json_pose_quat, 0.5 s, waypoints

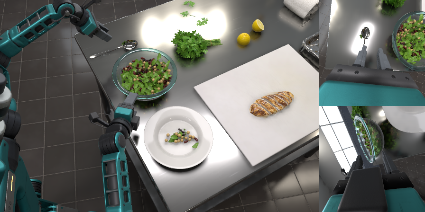R 416 313 125, 35 84 -42, -16 -39 -91, 60. L 356 640 145, 56 13 -82, 23 -97 0, 32. Camera 397 -225 966, 11 52 -85, 98 -18 2
{"right": {"position": [0.416, 0.313, 0.125], "rotation": [0.528, -0.825, 0.167, -0.108], "gripper": 0.060}, "left": {"position": [0.356, 0.640, 0.145], "rotation": [0.036, -0.947, -0.108, -0.300], "gripper": 0.032}}

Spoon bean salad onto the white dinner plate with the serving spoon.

{"right": {"position": [0.383, 0.245, 0.183], "rotation": [0.528, -0.826, 0.167, -0.108]}, "left": {"position": [0.350, 0.630, 0.160], "rotation": [0.034, -0.948, -0.107, -0.298]}}
